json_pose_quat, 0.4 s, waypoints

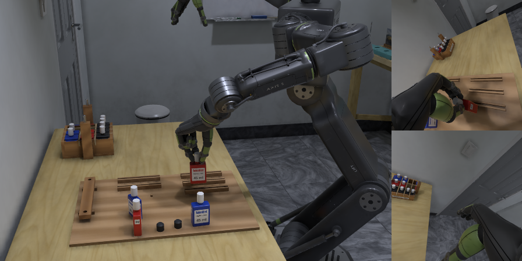R 423 52 386, 0 0 -100, 100 0 0, 96, tips 15 -12 123, 21 106 124, 4 106 125, -13 107 122, -28 104 102. L 201 555 124, 0 -2 -100, -91 41 -1, 8, tips 16 -34 124, 23 -57 125, 6 -57 126, -10 -41 58, -21 -40 53. Base. Camera -165 1526 611, 33 -87 -37, -93 -36 0
{"right": {"position": [0.423, 0.052, 0.386], "rotation": [0.001, 0.707, 0.707, -0.001], "gripper": 0.096, "thumb": [0.015, -0.012, 0.123], "index": [0.021, 0.106, 0.124], "middle": [0.004, 0.106, 0.125], "ring": [-0.013, 0.107, 0.122], "little": [-0.028, 0.104, 0.102]}, "left": {"position": [0.201, 0.555, 0.124], "rotation": [0.006, 0.544, -0.839, 0.008], "gripper": 0.008, "thumb": [0.016, -0.034, 0.124], "index": [0.023, -0.057, 0.125], "middle": [0.006, -0.057, 0.126], "ring": [-0.010, -0.041, 0.058], "little": [-0.021, -0.040, 0.053]}, "base": [0.000, 0.000, 0.000]}

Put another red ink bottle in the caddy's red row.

{"right": {"position": [0.424, 0.052, 0.386], "rotation": [0.000, 0.707, 0.707, -0.001]}, "left": {"position": [0.293, 0.515, 0.140], "rotation": [0.000, 0.561, -0.828, 0.009], "gripper": 0.000, "thumb": [0.015, -0.043, 0.122], "index": [0.023, -0.052, 0.124], "middle": [0.006, -0.052, 0.124], "ring": [-0.010, -0.042, 0.056], "little": [-0.021, -0.041, 0.052]}}
